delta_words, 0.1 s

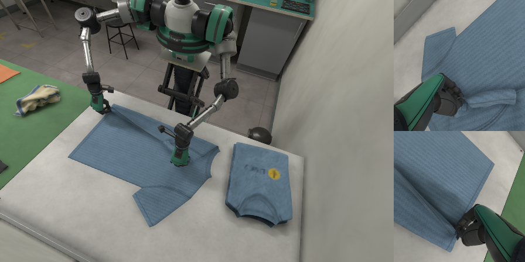R -444 820 721, 19 86 47, -33 51 -80, 0, tips 12 51 119, 18 54 125, 3 57 125, -12 51 122, -28 53 109. L -24 821 426, 17 89 43, 34 -46 82, 0, tips 13 -45 122, 18 -57 126, 3 -56 125, -12 -51 122, -28 -53 110. Base. Camera 856, 6 81 58, 100 -7 0

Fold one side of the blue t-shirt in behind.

R right 0t507519489i502482492m502490495r500500500l500501500 L up 1 open 1t507474486i501521491m501507497r500500500l500500500 B500500500
